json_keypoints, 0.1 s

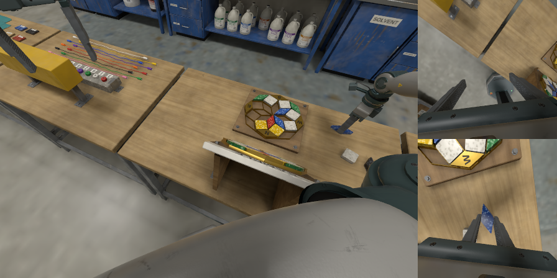R 368 -765 74, 0 0 -100, 37 -93 0, 36. L 620 174 470, 0 0 -100, 0 -100 0, 128. Base. Head -20 57. Camera 120 -27 735, 51 -19 -84, -34 -94 0
{"right": {"points": [367.5, -765.4, 194.0, 357.7, -739.1, 74.0, 378.3, -791.3, 74.0]}, "left": {"points": [620.7, 173.5, 589.8, 620.5, 99.7, 469.7, 620.5, 247.7, 469.9]}, "base": [0.0, 0.0, 0.000], "head": [-0.349, 0.994]}

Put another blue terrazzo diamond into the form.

{"right": {"points": [420.3, -721.4, 200.4, 413.9, -699.1, 80.4, 427.5, -743.2, 80.3]}, "left": {"points": [621.5, 173.3, 589.4, 621.1, 99.4, 469.4, 621.1, 247.4, 469.5]}, "base": [0.1, 0.0, 0.000], "head": [-0.348, 0.993]}
